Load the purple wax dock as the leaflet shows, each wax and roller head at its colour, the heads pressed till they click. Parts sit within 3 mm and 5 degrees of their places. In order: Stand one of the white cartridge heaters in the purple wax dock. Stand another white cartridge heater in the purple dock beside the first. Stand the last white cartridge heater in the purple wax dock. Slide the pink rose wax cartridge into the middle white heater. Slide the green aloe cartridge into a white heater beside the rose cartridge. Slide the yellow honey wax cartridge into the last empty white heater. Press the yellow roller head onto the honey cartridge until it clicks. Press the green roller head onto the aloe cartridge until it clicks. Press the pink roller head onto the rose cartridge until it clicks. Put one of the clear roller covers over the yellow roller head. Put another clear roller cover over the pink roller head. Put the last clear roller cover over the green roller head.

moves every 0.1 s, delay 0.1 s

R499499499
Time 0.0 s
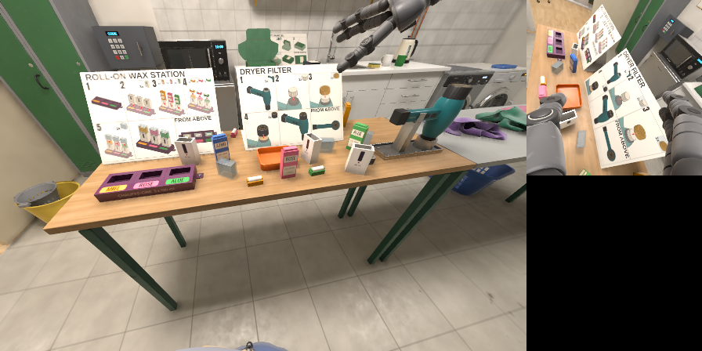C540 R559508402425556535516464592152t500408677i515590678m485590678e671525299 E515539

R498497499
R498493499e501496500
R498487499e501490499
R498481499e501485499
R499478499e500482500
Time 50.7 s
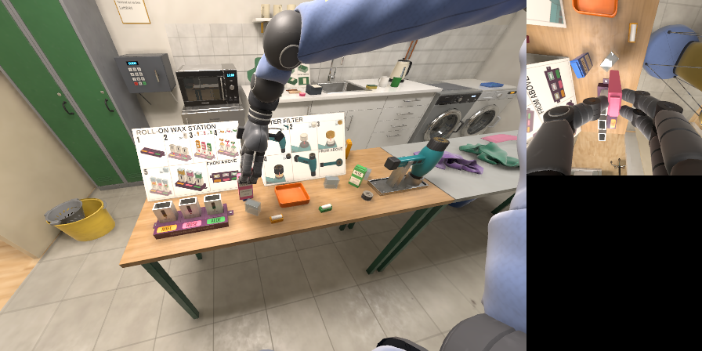C540 R482585359474596493524500403017t500480676i515519678m485520678e610477347 E492539

R434488494501501501500e443491517
R433493495e441494516
R435497494500501501500e441498515
R441500495e447501512
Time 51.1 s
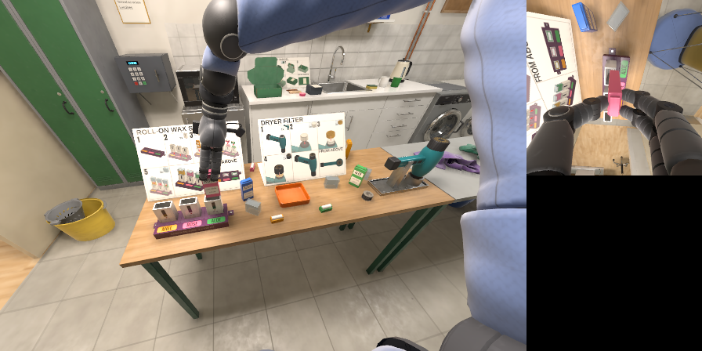C540 R454582356474596494523500403017t500480676i515519678m485520678e583473353 E492539

R451502496501501501500e456503509
R466505497501501501500e470506508
R479506497e482507507
R491504499e493506505
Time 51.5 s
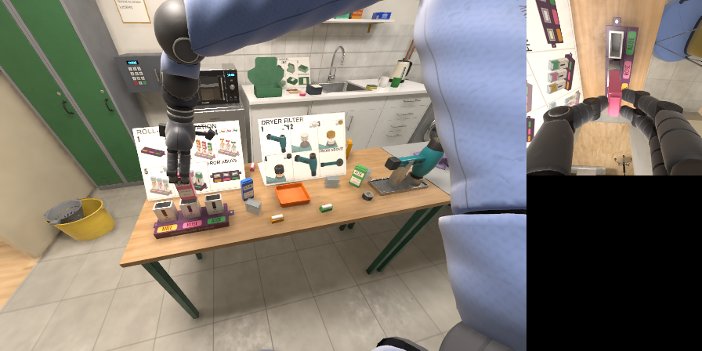C540 R439584355474596494521500402017t500480676i515519678m485520678e568473355 E492539

R497501499e499504503
Re502502501
hold
R499499499
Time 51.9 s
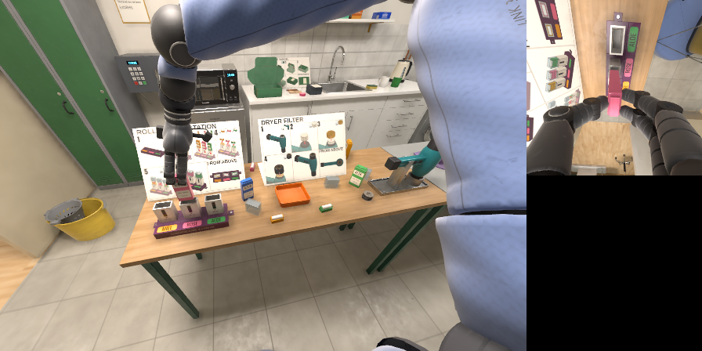C540 R438585355473596495521501402017t500480676i515519678m485520678e568474356 E492539

R499501501498501499500
R499504502497501499500
R499506501498501499500
R499506500
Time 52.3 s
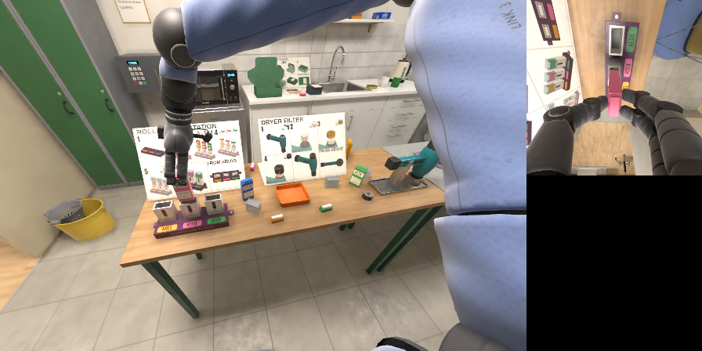C540 R438587356474596492520497402017t500480676i515519678m485520678e567476357 E492539

R499506499
R499507499
R499511499
R499515499
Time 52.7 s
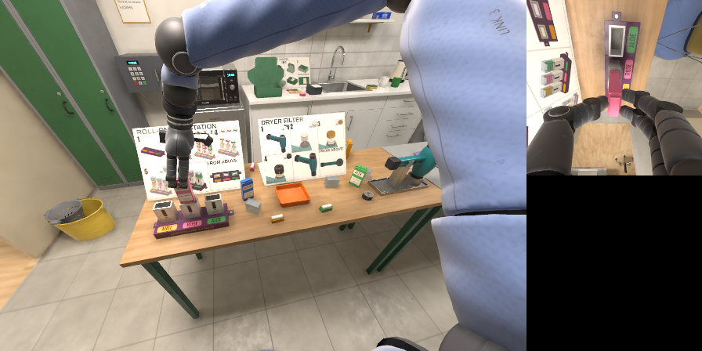C540 R438591356475596492520497402017t500480676i515519678m485520678e566478359 E492539

R499520499e497511508
R500525499t500513495i500487495e496513509
R500527498e496516510
R499526498e496517510
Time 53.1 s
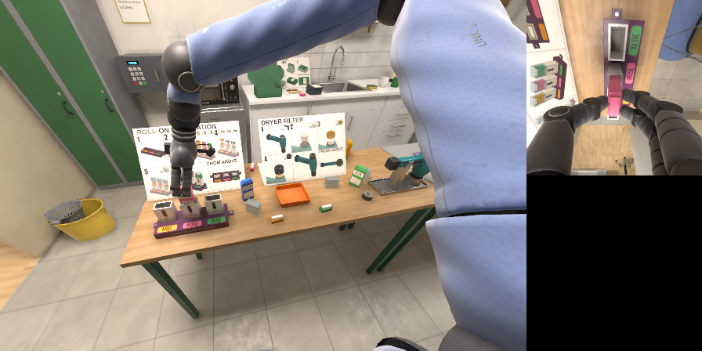C540 R438601356475596492520497402017t500480676i515519678m485520678e564483362 E492539

R499520499e497513508
R499513499e498509505
R499507498e499506503
R499505498
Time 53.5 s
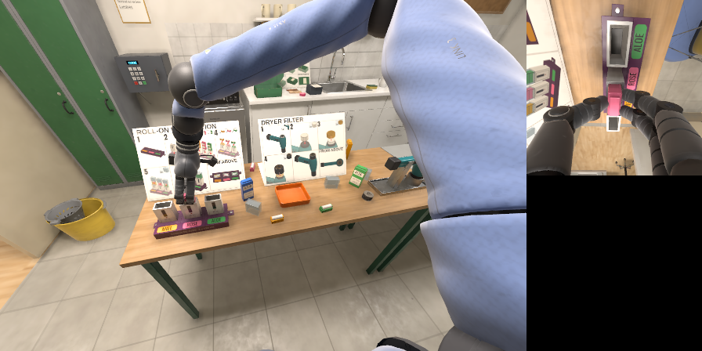C540 R438608356475596492520497402017t500480676i515519678m485520678e563486364 E492539

hold
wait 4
R500500499t500507498i500494498m500494498
Rt500501500i500499500m500499500
Rt500499500i500501500m500502500
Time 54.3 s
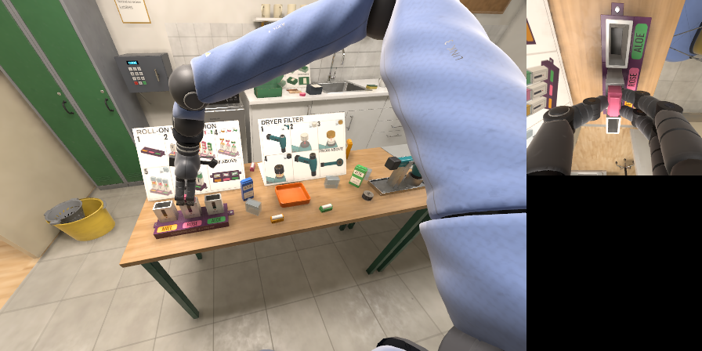C540 R438608356475596492520498402017t500480676i515519678m485520678e563487364 E492539

Rt500497500i500503500m500503500
Rt500496500i500504500m500504500
R499500499t500492500i500508500m500507500
hold
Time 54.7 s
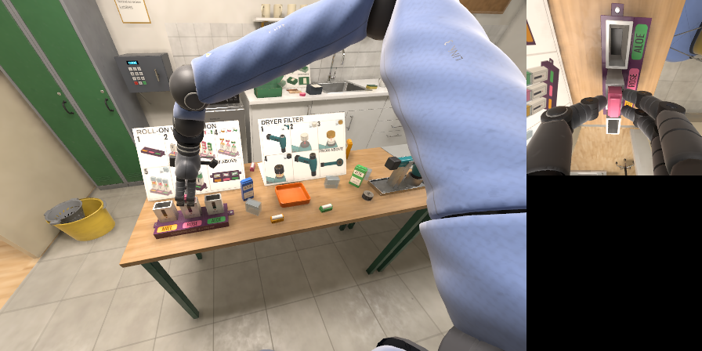C540 R438609356475596492520497402028t500474677i515524678m485525678e563487364 E492539

Ri500504500
hold
hold
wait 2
R500491499
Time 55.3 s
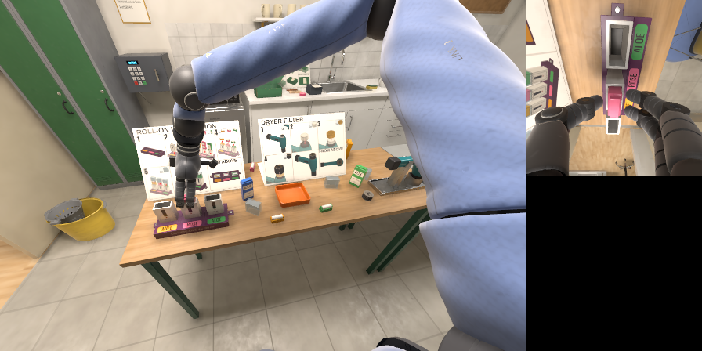C540 R438609356475596492520497402036t500470677i515528678m485529678e563487364 E492539

R504482500
R520476504500503500500
R538476508500505500500m500499500e544489490
R555481513500508500500e559492488
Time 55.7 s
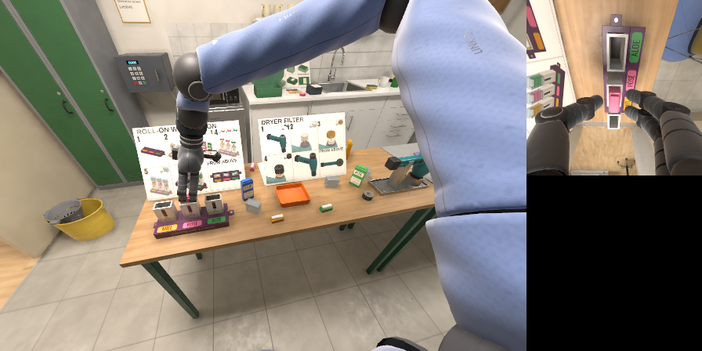C540 R446601358474596493517498401036t500470677i515528678m485529678e573483361 E492539

R562488515500510500500e566498487
R564493515500511500500e568504486
R564496514500511500500e567507483
R564497514500511500500e566509480
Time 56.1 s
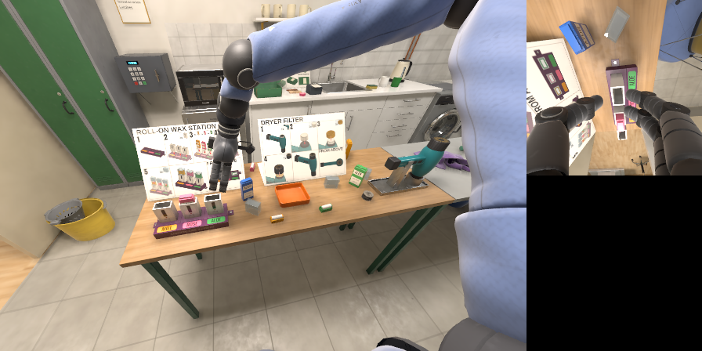C540 R473597365472596498501498400035t500470677i515528678m485528678e601483355 E492539

R565498514500511500500e565510477
R566499515500511499500e562512475
R565498515501511499500e560514473
R565499515501512499500e558516470
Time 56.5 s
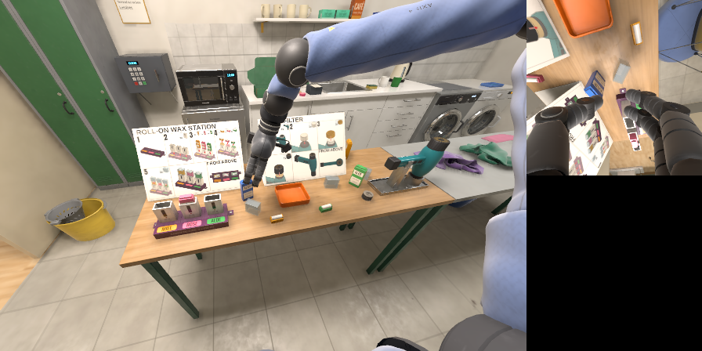C540 R500597372471596503485498401035t500470677i515528678m485528678e628488344 E492539

R564498515500512500500e556517468
R565498515500511499500e554519466
R565498515501511499500e550521465
R564499515501511499500e547522464
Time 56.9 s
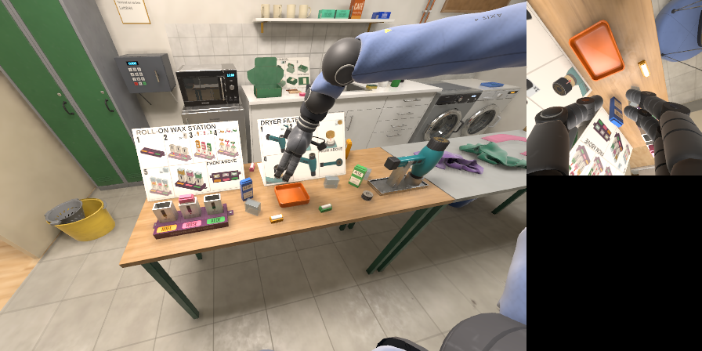C540 R528597379471595508469498405035t500470677i515528678m485528678e651496330 E492539

R565498515501511499500e544523464
R564498515501511499500e542525464
R564498516500512499500e537526466
R565498516501512499500e534527465
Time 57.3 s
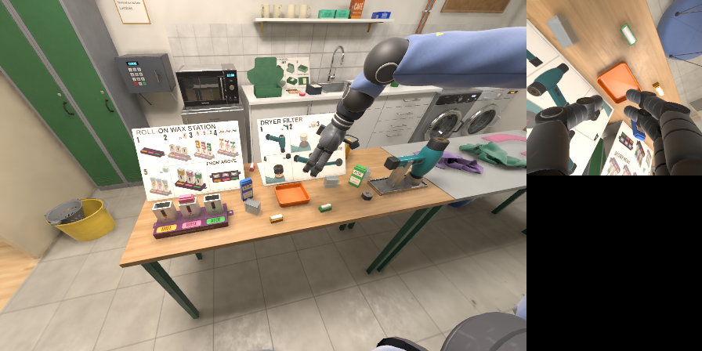C540 R555597386472595513454498411035t500470677i515528678m485528678e669507314 E492539

R565498516501511499500e531527466
R565498516501511499500e527527469
R565498516501512499500e524526470
R566498516501512499500e521526472
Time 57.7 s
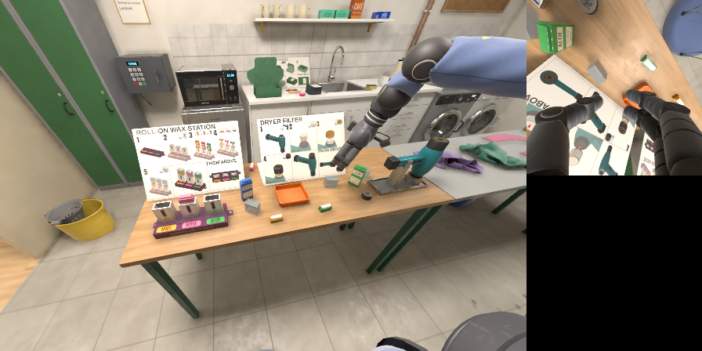C540 R583597393474595518440499420035t500470677i515528678m485528678e681518300 E492539

R564499515501511499500e517525476
R558501515501510498500
R548503514501509498500
R533505511500506498500
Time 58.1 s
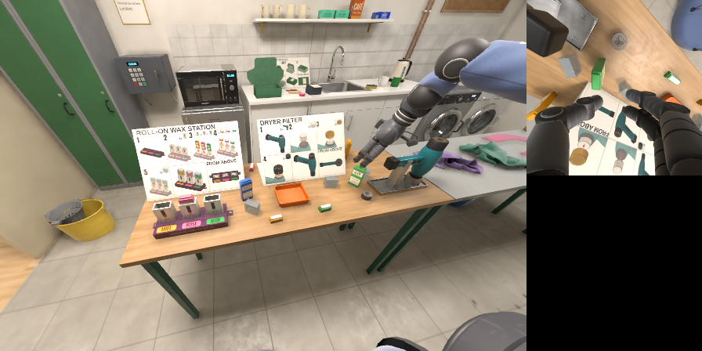C540 R607599399477595522429499429035t500470677i515528678m485528678e687528292 E492539

R520506508500503499500
R508503504
R502500501501501499500
hold
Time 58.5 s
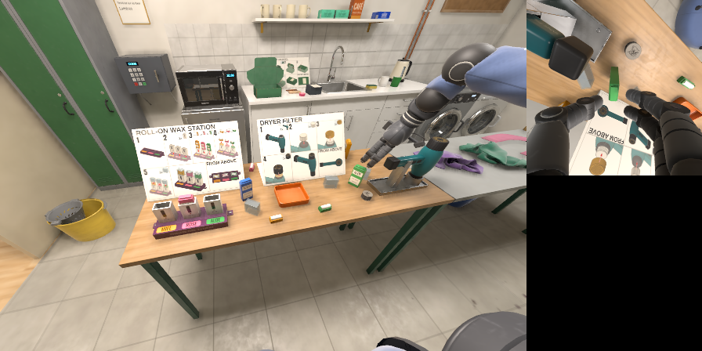C540 R612601401478595522427499431035t500470677i515528678m485528678e688530291 E492539

hold
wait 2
R499497499
hold
hold
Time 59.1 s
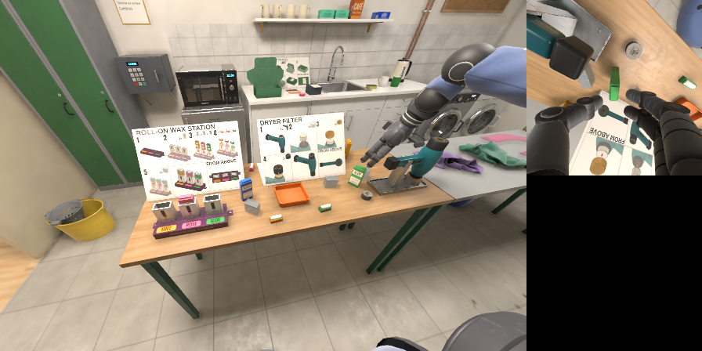C540 R612601401478595523427500431035t500470677i515528678m485528678e688530291 E492539

hold
R497504501
R496510502
R494518503500501500500e499502503
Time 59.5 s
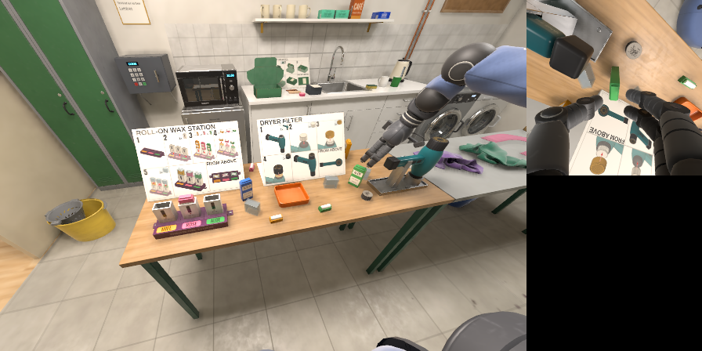C540 R612602402478595523427500431035t500470677i515528678m485528678e687530292 E492539

R493522504e499503504
R494521504e499503504
R495517503t500503500i500497500m500498500
R496512502t500504499i500497499m500497499
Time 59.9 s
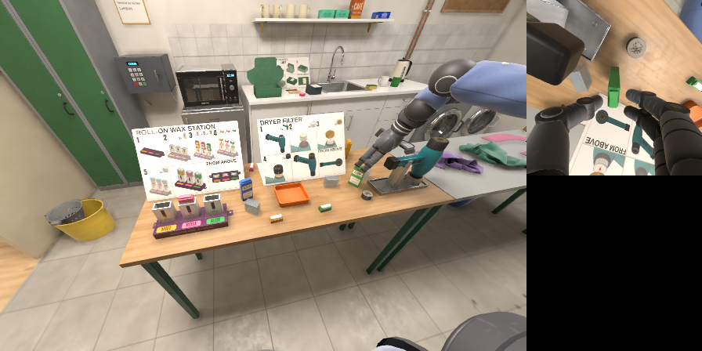C540 R610611404479595523427500432035t500470677i515528678m485528678e687529294 E492539

R497508501t500502500i500498500m500498500
Rt500505499i500496499m500496499
Rt500499500i500501500m500501500e501506500
R499498499t500503500i500497500m500497500
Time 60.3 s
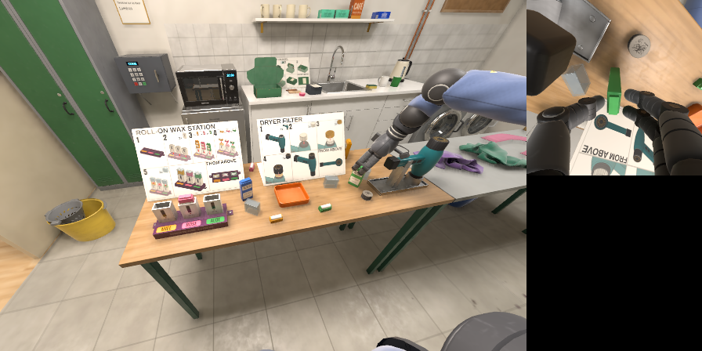C540 R609614405479595523427500432027t500475676i515524678m485524677e686530295 E492539

Rt500504501i500496501m500497501
Rt500504500
Rt500504500i500495500m500496500
Rt500505500i500494500m500495500
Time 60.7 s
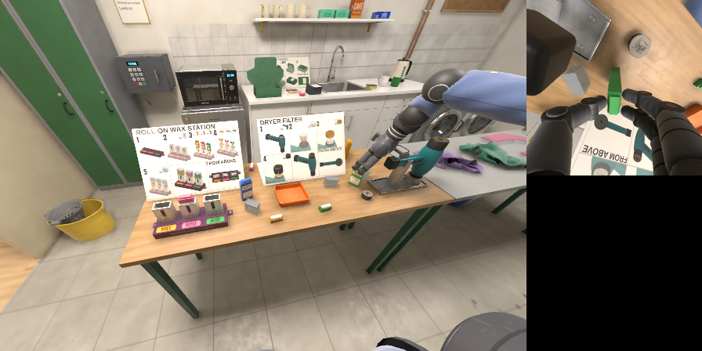C540 R609614405479595523427500432021t500478677i515521678m485522678e687531295 E492539

Rt500499500i500498500m500495500
R499499499t500503499i500497499m500498499
Rt500509496i500493497m500494497
Rt500515494i500490496m500491496
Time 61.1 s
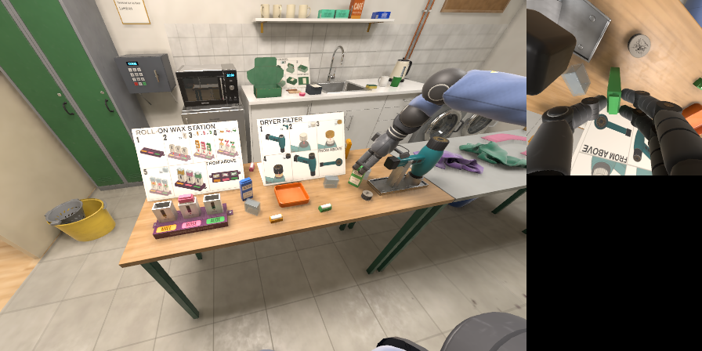C540 R609614405479595523427500432019t500478677i515519678m485519678e687531295 E492539

Rt500515494i500490496m500490496
Ri500489496
hold
hold
R499489498
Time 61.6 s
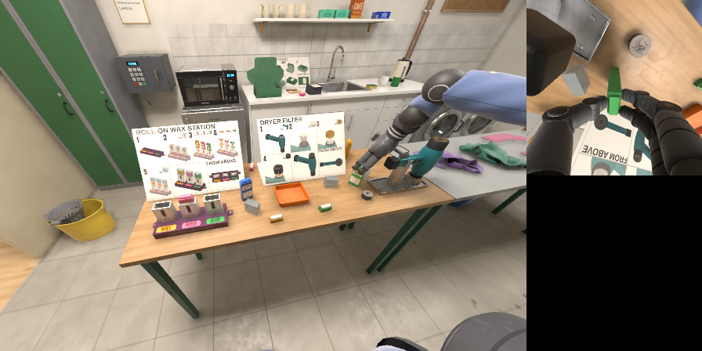C540 R609614405479595523427500432017t500479676i515518678m485519678e687531295 E492539

R496479497
R484468494500497500500
R470460491500493499500
R458455488500490499500e489475513
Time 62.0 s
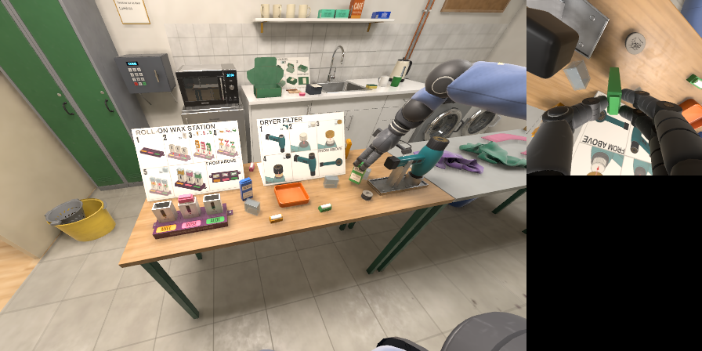C540 R605605403478595523429500430017t500479676i515518678m485519678e685527296 E492539

R451455485500488500500e486470514
R447462484499487500500e484470516
R443469483499487500500e482472519
R439481482499488500500e481476521
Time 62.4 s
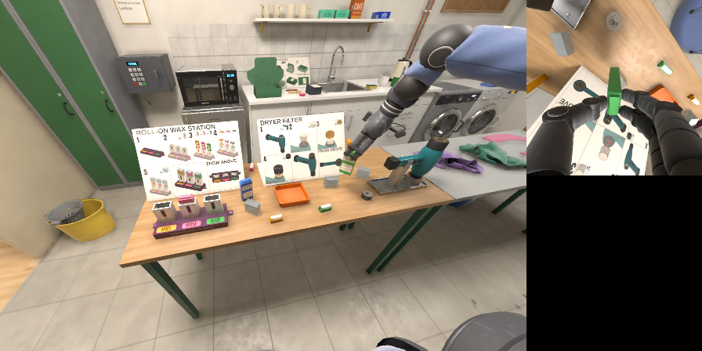C540 R585589397475595519441501419017t500479676i515518678m485519678e678513304 E492539

R435488481500488501500e479478523
R434495480500487501500e477480525
R434496480500487501500e475480526
R435497480499488501500e472481528
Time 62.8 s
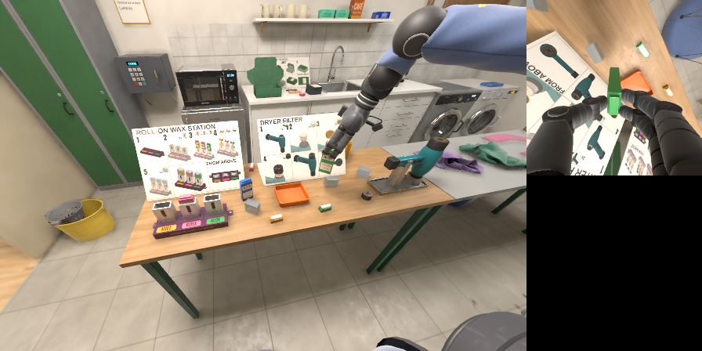C540 R558585390473595514457501410017t500479676i515518678m485519678e667503314 E492539

R434496480499487501500e469481529
R434496481500487501500e466482529
R434496481500487501500e464483530
R434497480499488501500e461484531
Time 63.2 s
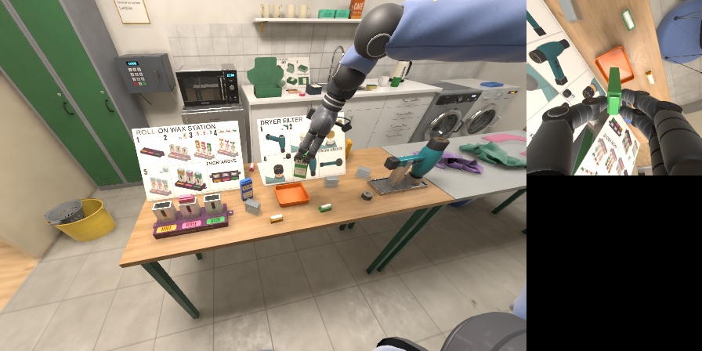C540 R532583381471595509474501404017t500479676i515518678m485519678e651492327 E492539

R433497480499488501500e458483530
R433497480500487501500e455485529
R433496481500487501500e453487529
R434496481500488502500e452489527
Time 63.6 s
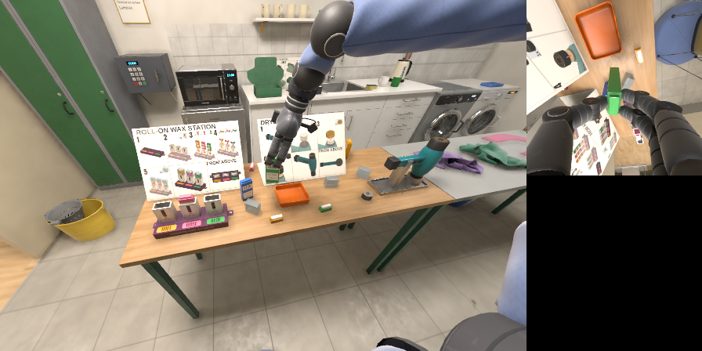C540 R504582373470595503491500400017t500479676i515518678m485519678e630484339 E492539

R434497481500488502500e449490526
R433498481500488501500e446491525
R434499481500488501500e444494523
R441501483500489501500e450497520
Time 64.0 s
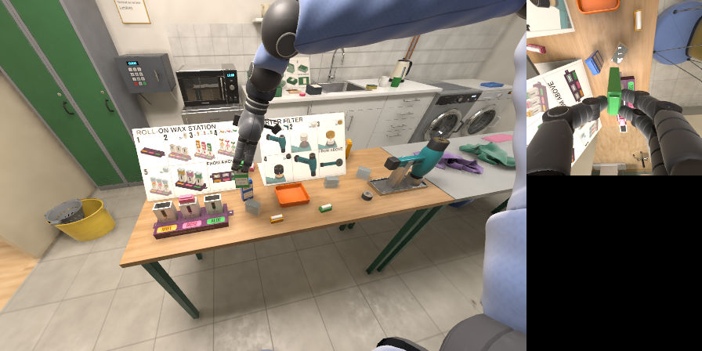C540 R477582365470595498508500400017t500479676i515518678m485519678e606478349 E492539

R451502485500491501500e458500516
R465505489500494501500e470503513
R479507493500497501500e483506509
R490504497e494505506
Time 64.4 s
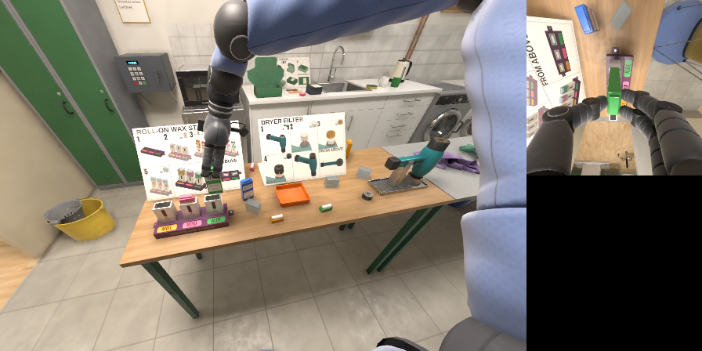C540 R460584360470595494520500402017t500479676i515518678m485519678e592478354 E492539

Re500504503
R499499499
hold
hold
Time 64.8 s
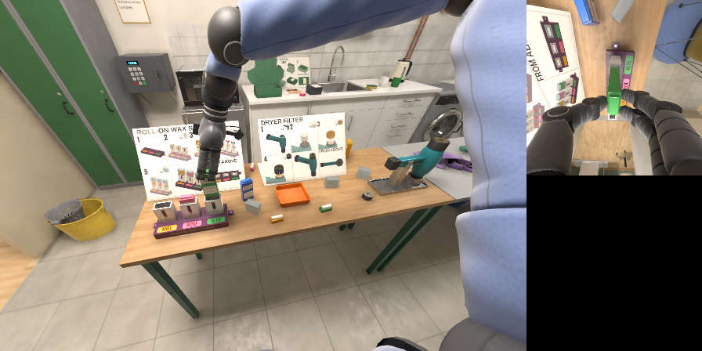C540 R458585360470595494520500402017t500479676i515518678m485519678e591478355 E492539

hold
hold
R500499498
hold
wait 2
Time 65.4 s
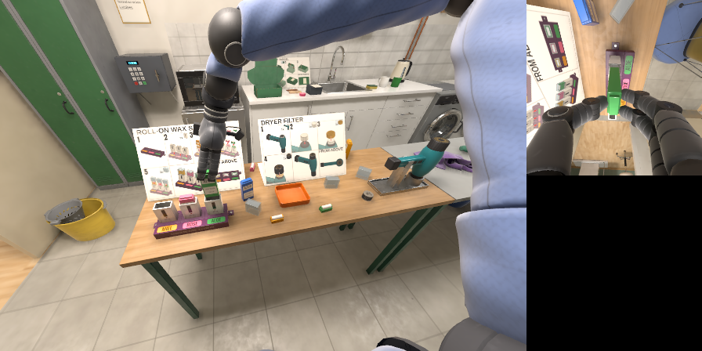C540 R458585359470595494520500402017t500479676i515518678m485519678e591479355 E492539

R497501500499500499500
R496504500498500499500
R497507500
R499508499
R500508499
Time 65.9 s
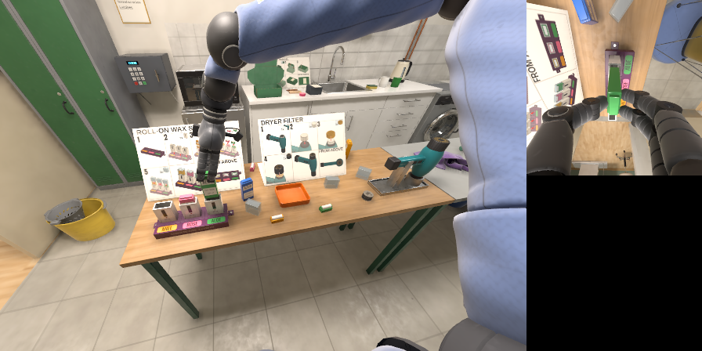C540 R458587360470595492520498402017t500479676i515518678m485519678e590480356 E492539

R499507498
R499510498
R499514499e498508505
R499520499e497511507
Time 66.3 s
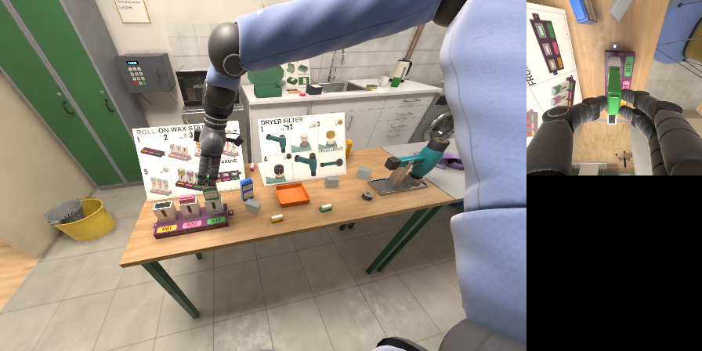C540 R458592360470595492520498402017t500479676i515518678m485519678e589483358 E492539

R499524499e497514509
R499527499e497516510
R500526499e497517510
R499520499e498514508
